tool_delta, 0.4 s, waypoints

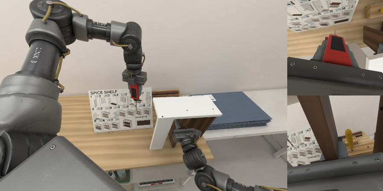R 190 550 409, -14 -1 99, 99 8 14, 15. L -44 419 494, 0 100 1, 95 0 -31, 42. Base. Head 32 42. Camera 773, 0 67 74, 100 0 0

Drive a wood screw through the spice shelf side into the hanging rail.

R476502498500499492486 L498500498500500500491 B500500500
